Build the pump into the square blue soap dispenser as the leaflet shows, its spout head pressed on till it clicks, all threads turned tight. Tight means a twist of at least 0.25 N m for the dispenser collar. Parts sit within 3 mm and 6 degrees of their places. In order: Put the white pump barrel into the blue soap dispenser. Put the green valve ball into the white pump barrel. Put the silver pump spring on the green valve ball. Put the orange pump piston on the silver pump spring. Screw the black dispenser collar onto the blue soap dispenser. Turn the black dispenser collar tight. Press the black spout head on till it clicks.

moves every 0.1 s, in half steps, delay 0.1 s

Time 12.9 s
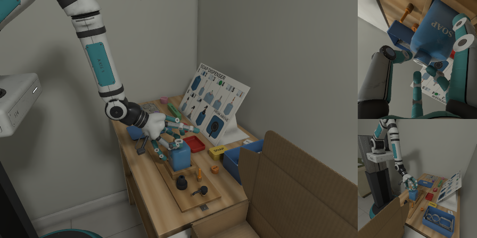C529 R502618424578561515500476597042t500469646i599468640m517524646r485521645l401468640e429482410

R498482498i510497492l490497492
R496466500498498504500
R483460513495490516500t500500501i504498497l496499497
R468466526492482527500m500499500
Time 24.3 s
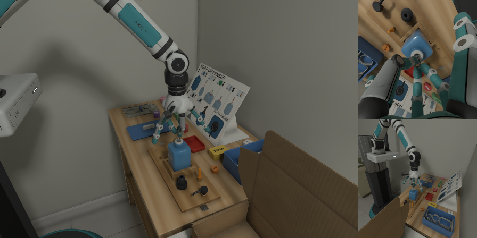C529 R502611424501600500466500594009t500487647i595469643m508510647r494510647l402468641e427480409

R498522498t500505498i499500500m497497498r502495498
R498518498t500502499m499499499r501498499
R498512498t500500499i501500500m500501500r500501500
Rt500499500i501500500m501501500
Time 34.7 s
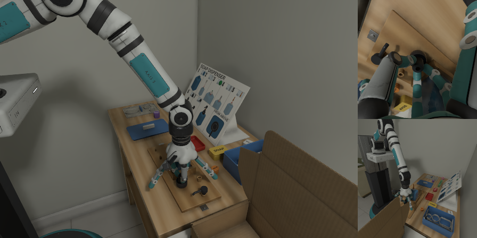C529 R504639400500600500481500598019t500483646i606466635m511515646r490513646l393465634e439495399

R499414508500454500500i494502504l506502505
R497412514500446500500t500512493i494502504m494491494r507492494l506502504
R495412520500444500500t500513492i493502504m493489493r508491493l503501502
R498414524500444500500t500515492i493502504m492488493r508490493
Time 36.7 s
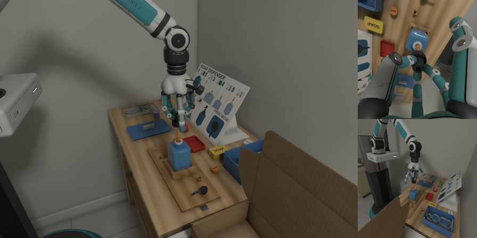C529 R501596423500600499401500517018t500484646i589471645m511514646r491513646l404468642e422473408

R498544498498500500500
R498532498
R500526498
R500528498500500498500
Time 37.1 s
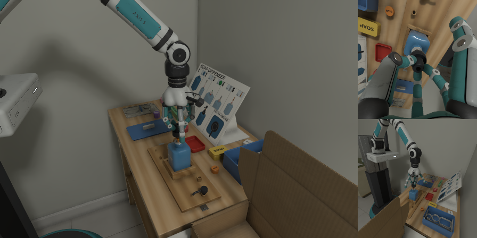C529 R501605423499600498401500517018t500484646i589471645m511514646r491513646l404468642e425477409

R500528500
R498528500
R498520500
R498514498
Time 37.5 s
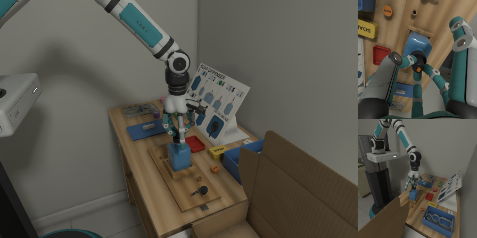C529 R502612424500600498401500517018t500484646i589471645m511514646r491513646l404468642e428480410

hold
R498502498
hold
hold
R498500496500522500500t500513492m492489493r508492494
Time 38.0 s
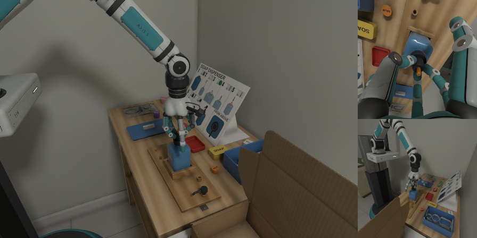C529 R502613424500600498401501517018t500484646i589471645m511514646r491513646l404468642e428481410

R498500496500550500500t500512493m493491494r507494495
R498500496500578500500t500510494r506494496
R498500498500598500500t500510495m493493495r505495496
R498500498502608500500t500509495r504495497
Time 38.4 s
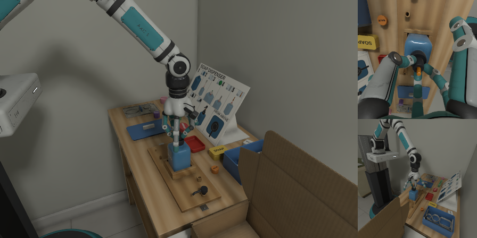C529 R502613424499600498417501556018t500483646i589471645m512514646r492514646l404468642e428481410

R498500496502612500500
R498500496500612500500
R498502496500612500500t501508496m493494496r503495497
R498502498500612500500
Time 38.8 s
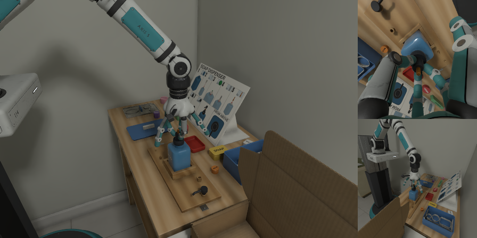C529 R502613423499600499483500599019t500483646i589471645m512514646r492514646l404468642e429481409

R498500498500610500500
R498500498502610500500t501508496
R496500498502610500500t501508496
R496500498500610500500t501508496
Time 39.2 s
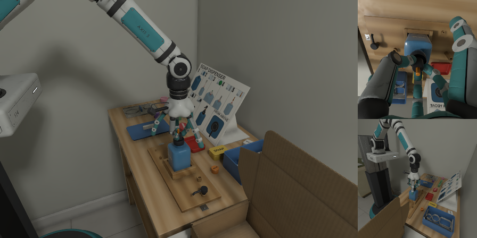C529 R502613423499600501560500580019t500483646i589471645m512514646r491515646l404468642e429481409

R498500498500608500500
R498500498500606500500
R496500498502604500500
R496500498502604500500
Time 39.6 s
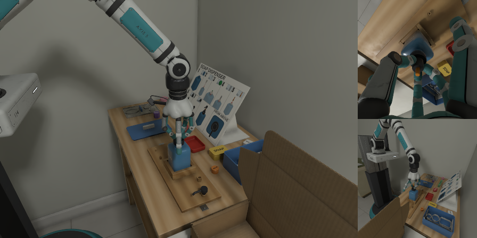C529 R502613423500600501599500514019t500483646i589471645m512514646r491515646l404468642e428481409

R496500498500606500500
R496500500500606500500t501508496r502494497
R498500500500604500500
R498500498500604500500
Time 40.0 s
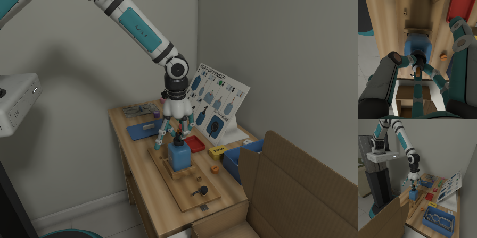C529 R501613423501600502580500440019t500483646i589471645m512514646r491515646l404468642e428480409

R498500498500604500500
R498500500500606500500
R498500500500606500500
R498500500500604498500
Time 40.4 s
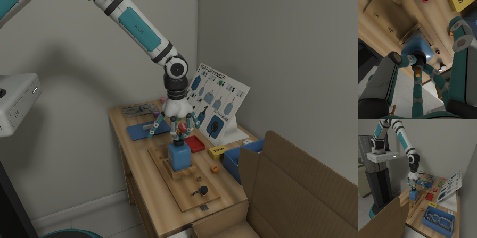C529 R501613423502600500515500401019t500483646i589471645m511514646r491514646l404468642e428480409

R498500498500604498500
R498500498500604500500
R498502500502606500500
R498500498500600500500t501505497m495496497r501497498
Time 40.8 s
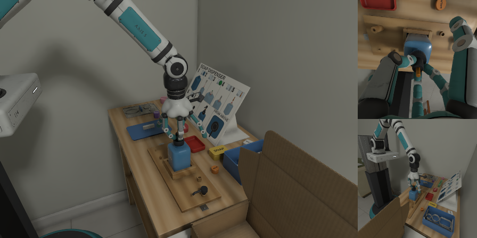C529 R501613424502600499442500418019t500483646i589471645m511514646r491514646l404468642e428480410

R498500498500580500500t500501500m499499500r500499500
R498500500500548500500t500499500m500501500r500501500
R498500498500500500500m500501500r499501500
R498500498500454500500m500501500r499501500
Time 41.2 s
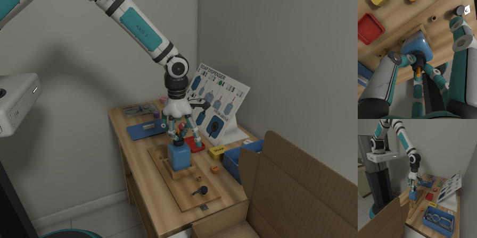C529 R501614424501600498411500454021t500481647i589471645m512515647r491515646l404468642e428481410

R498500498500422500500t500499500m501501500r499501500
R500498498500404500500t500496499m503503499r498503500
R500496498502398500500t500492500i510497495m504506500r495506501l493498495
R500496498502398500500t500490500i513496492m505508500r493508501l491497493
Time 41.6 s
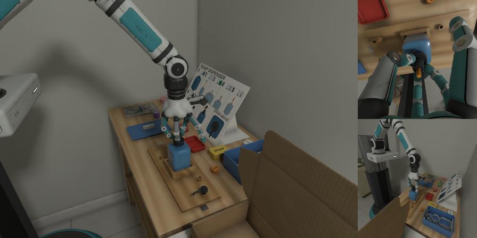C529 R501614424502600499452500412026t500479646i589471645m514517646r489517646l403468642e428480410

R498498496500398500500t500489501i513496492m506510501r492510501l491497493
R498500498500398500500t500492500i513496491m505507500r494508500l490497492
R498500498500398500500t500495500l492497493
R498498498500398500500i508498494l494498495
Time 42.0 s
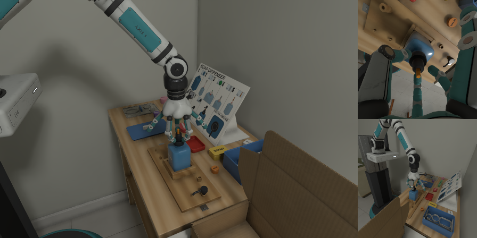C529 R501614424502600500525500403051t500466647i606465635m520527647r481527647l392465633e428480409

R498498498500398500500i505499496
R500500498500398500500i503499497
R500504498500396500500
R500504498500394500500
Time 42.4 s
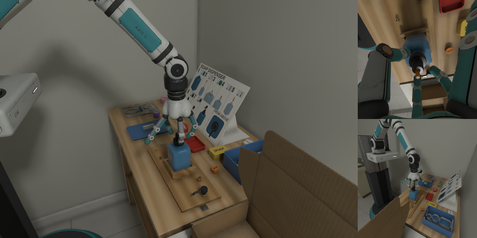C529 R501614424501600501585500447054t500465647i612464630m521528646r480528647l387463629e428481409

R498502498500394500500i501500499
R498504498500394500500
R498506498498392500500
R498506498498392500500
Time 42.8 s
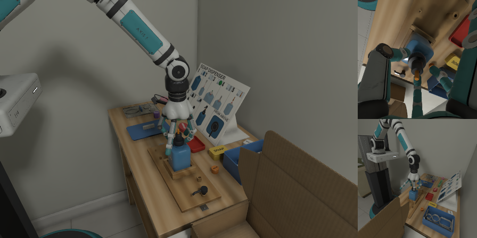C529 R502615423500600501597500524054t500465647i613464629m521528646r480528647l387463629e429482409

R498506498500392500500
R498506498500394500500
R500504498500394498500
R500504498500392498500
